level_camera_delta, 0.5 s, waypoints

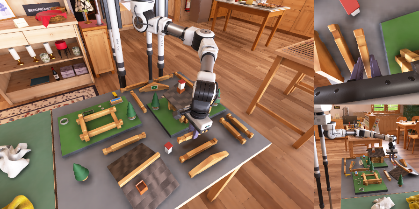R 151 522 392, 0 100 -1, -43 1 90, 17. Base. Camera 1372, 0 67 74, 100 0 0

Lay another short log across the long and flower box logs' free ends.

R419459479501532500483 B500500500
